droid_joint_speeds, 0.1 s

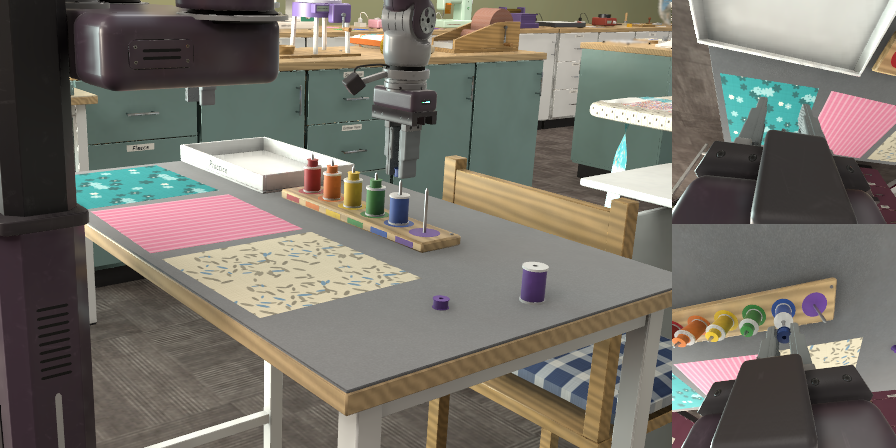R joints -12 30 47 88 0 15 12, 399 -118 104, 0 0 -100, -1 -100 0, 19. L joints 35 22 37 109 0 12 -35, 312 363 160, 0 0 -100, -1 -100 0, 46. Torso joints 819. Base. Camera -456 -1074 378, 58 76 -28, 80 -60 3

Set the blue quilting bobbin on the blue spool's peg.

[0.02, 0.08, 0.02, -0.05, 0.00, -0.05, -0.02, 0.82, 0.00, 0.00, 0.00, 0.00, 0.00, 0.00, 0.00, 0.51, 0.000, 0.000, 0.000, 0.00]
